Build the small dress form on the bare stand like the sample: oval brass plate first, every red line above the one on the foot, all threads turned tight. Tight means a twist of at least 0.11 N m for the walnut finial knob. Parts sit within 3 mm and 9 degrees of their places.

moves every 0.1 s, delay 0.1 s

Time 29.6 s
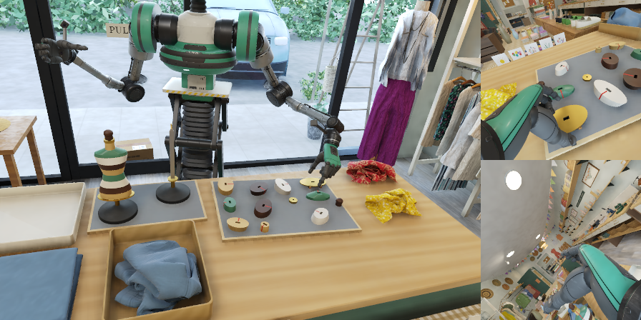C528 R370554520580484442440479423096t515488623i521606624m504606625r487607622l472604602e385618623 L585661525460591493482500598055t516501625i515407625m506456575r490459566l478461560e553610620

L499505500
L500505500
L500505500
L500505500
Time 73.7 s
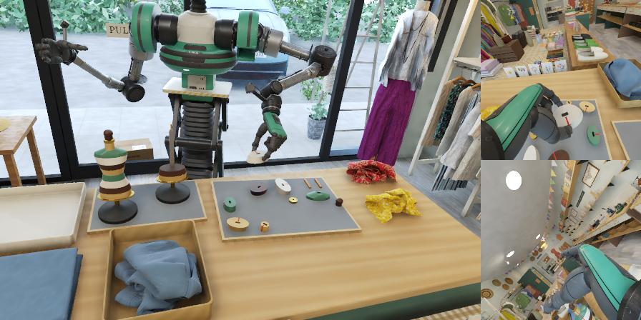C528 R370554520580484442440479423096t515488623i521606624m504606625r487607622l472604602e385618623 L523619488463590476447501585028t516484624i516428625m506455563r490457556l478458551e585564583

L441472513501510501500
L442473513500510500500
L442474513500509500500
L444475513500509500500e471514465
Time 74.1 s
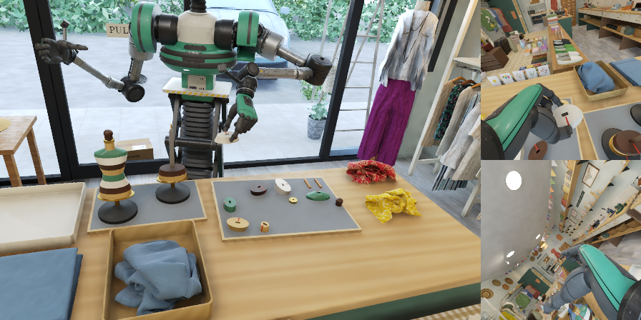C528 R370554520580484442440479423096t515488623i521606624m504606625r487607622l472604602e385618623 L497607494459590482460500592028t516484624i516428625m506455563r490457556l478458551e578571572

L450479511500508500500e472509468
L459483509500506501500
L471489507500503501500
L481494505
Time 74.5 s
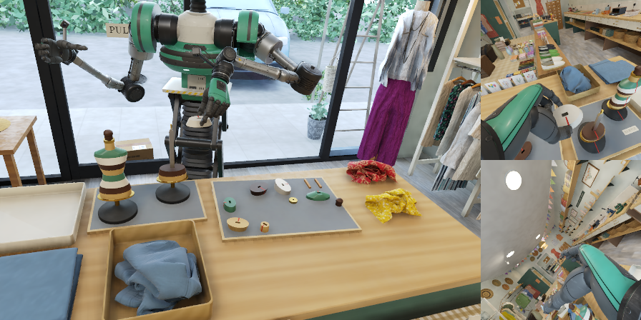C528 R370554520580484442440479423096t515488623i521606624m504606625r487607622l472604602e385618623 L475598498457589487471500596028t516484624i516428625m506455563r490457556l478458551e566576558

L491497502500501500500
hold
hold
hold
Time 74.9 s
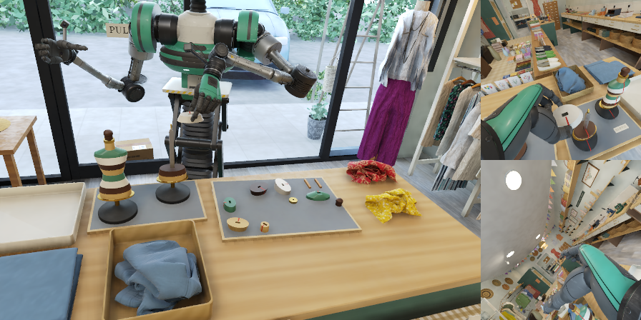C528 R370554520580484442440479423096t515488623i521606624m504606625r487607622l472604602e385618623 L470596500457589488472500596028t516484624i516428625m506455563r490457556l478458551e562577555

L490500498
L480501494
L471501491
L467501490
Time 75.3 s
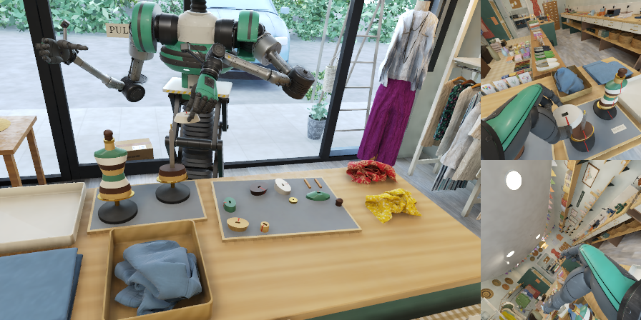C528 R370554520580484442440479423096t515488623i521606624m504606625r487607622l472604602e385618623 L466596498457589488472500596028t516484624i516428625m506455563r490457556l478458551e558579552

L475503493
L486505496
L495507499e496500498
L500507500
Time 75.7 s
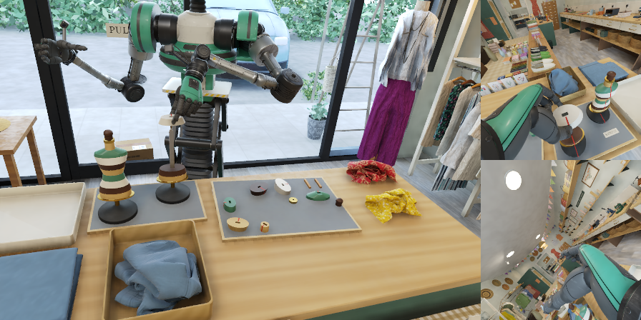C528 R369554520580484442440479423096t515488623i521606624m504606625r487607622l472604602e385618623 L455598495457590488472500596028t516484624i516428625m506455563r490457556l478458551e548581547

L501505500
hold
hold
hold
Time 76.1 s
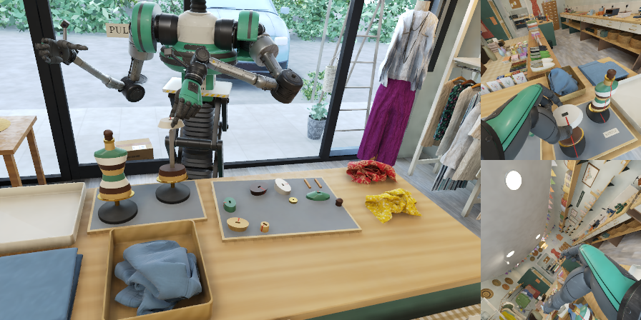C528 R370554520580484442440479423096t515488623i521606624m504606625r487607622l472604602e385618623 L455600495457589487472500596028t516484624i516428625m506455563r490457556l478458551e549581547

L501507500
L501514500
L500519500
L500524500
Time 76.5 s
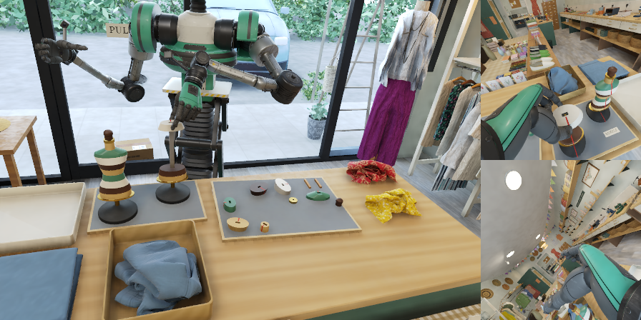C528 R370554520580484442440479423096t515488623i521606624m504606625r487607622l472604602e385618623 L455603495457589488472500596028t516484624i516428625m506455563r490457556l478458551e549582548

L500534500
L500544500500499500500e502512510
L500550500e501513510
L501549500
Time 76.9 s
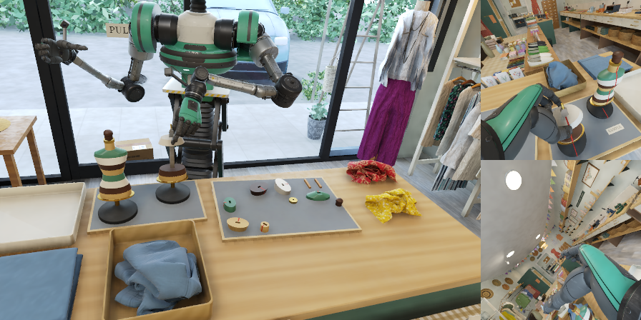C528 R370554520580484442440479423096t515488623i521606624m504606625r487607622l472604602e385618623 L455618495457589488472500596028t516484624i516428625m506455563r490457556l478458551e550587551

L501541500
L500530500
L500520500
L500511500
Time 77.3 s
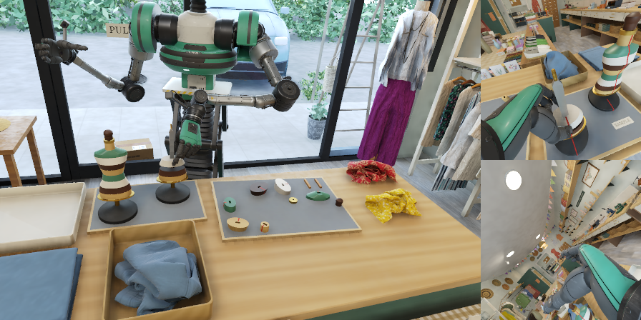C528 R370554520580484442440479423096t515488623i521606624m504606625r487607622l472604602e385618623 L455636495457589487472500596028t516484624i516428625m506455563r490457556l478458551e549593556

L500505500t503482497
hold
hold
L500501500500500501500t500491499i500509499
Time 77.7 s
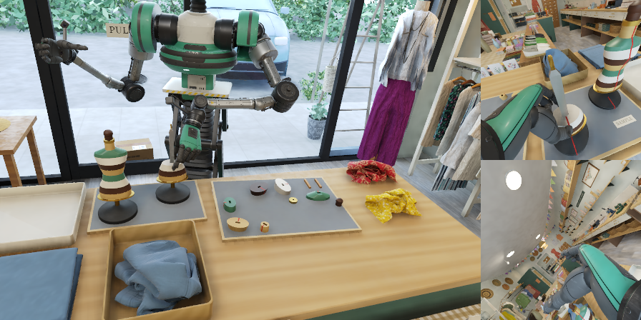C528 R370554520580484442440479423096t515488623i521606624m504606625r487607622l472604602e385618623 L455639495457589487472500596028t517484624i516428625m506455563r490457556l478458551e549594556

L502500500t499500500i499500500
L508496502500500501500t499501500i500499500
L515491504t500501500i501499500e516492504
L521486506t500502500i501498500e522488506
